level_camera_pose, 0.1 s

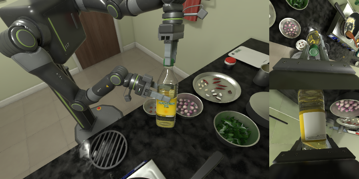R 75 440 382, 89 31 -32, 17 42 89, 75. L 90 315 434, -8 91 -40, -52 -38 -77, 35. Camera 664, -9 72 69, 99 12 0
R519610346589531468517542589075 L523579358492591460448462423035

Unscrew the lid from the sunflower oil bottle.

R519609345589530466518544588064 L522579358492591460467460415027
